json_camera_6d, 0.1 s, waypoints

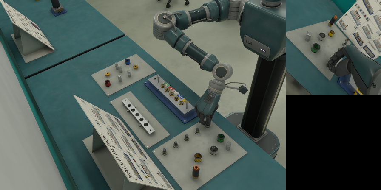R 277 110 1110, 11 69 71, -67 58 -46, 3, tips 15 37 124, 24 53 126, 6 56 126, -10 40 63, -21 39 57. Base. Camera 1733, -11 -70 -71
{"arm": {"position": [0.277, 0.110, 1.110], "rotation": [0.737, 0.424, -0.526, -0.667, 0.583, -0.463], "gripper": 0.003, "thumb": [0.015, 0.037, 0.124], "index": [0.024, 0.053, 0.126], "middle": [0.006, 0.056, 0.126], "ring": [-0.010, 0.040, 0.063], "little": [-0.021, 0.039, 0.057]}, "base": [0.000, 0.000, 0.000]}

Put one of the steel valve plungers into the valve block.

{"arm": {"position": [0.276, 0.106, 1.105], "rotation": [0.734, 0.426, -0.528, -0.670, 0.581, -0.463], "gripper": 0.000, "thumb": [0.016, 0.046, 0.122], "index": [0.023, 0.048, 0.124], "middle": [0.006, 0.051, 0.124], "ring": [-0.010, 0.040, 0.061], "little": [-0.021, 0.040, 0.055]}, "base": [-0.001, -0.001, -0.001]}
